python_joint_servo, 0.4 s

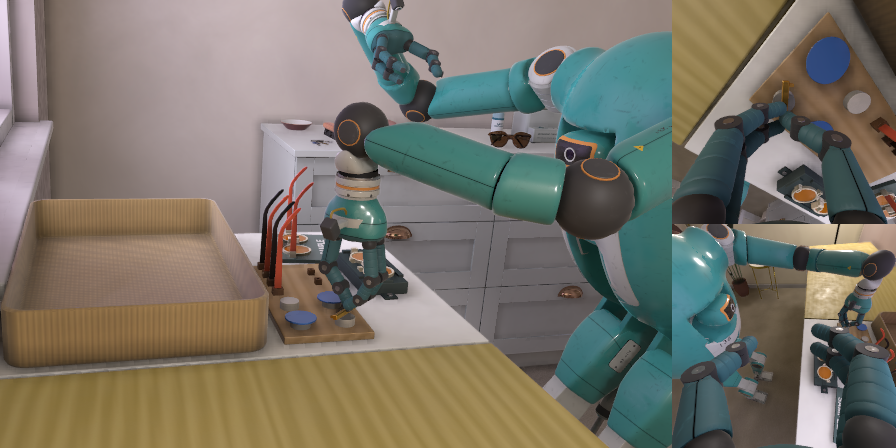R joints 64 63 -2 107 134 -90 51, 401 -150 333, -24 87 -44, 97 24 -5, 59, tips 0 -39 145, 12 38 146, -12 38 146. L joints 83 44 -46 78 -111 101 0, 586 179 46, -1 0 -100, 71 -70 -1, 0, tips 0 4 144, 12 -5 145, -12 -5 145. Torso joints 413. Base. Camera 857 1116 432, -24 -93 -28, -97 23 7
right.servo_j([1.123, 1.101, -0.038, 1.861, 2.337, -1.566, 0.890])
right.gripper.move(0.059)
right.move_thumb(0.000, -0.039, 0.145)
right.move_index(0.012, 0.038, 0.146)
right.move_middle(-0.012, 0.038, 0.146)
left.servo_j([1.455, 0.773, -0.801, 1.358, -1.933, 1.758, -0.009])
left.gripper.move(0.000)
left.move_thumb(0.000, 0.004, 0.144)
left.move_index(0.012, -0.005, 0.145)
left.move_middle(-0.012, -0.005, 0.145)
torso.move(0.413)
base.move(0.000, 0.000, 0.000)

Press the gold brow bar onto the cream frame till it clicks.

right.gripper.move(0.060)
right.move_thumb(0.000, -0.039, 0.146)
right.move_index(0.012, 0.038, 0.147)
right.move_middle(-0.012, 0.038, 0.147)
left.servo_j([1.452, 0.771, -0.803, 1.353, -1.936, 1.752, -0.012])
left.move_thumb(0.000, -0.002, 0.141)
left.move_index(0.012, -0.001, 0.143)
left.move_middle(-0.012, -0.001, 0.143)
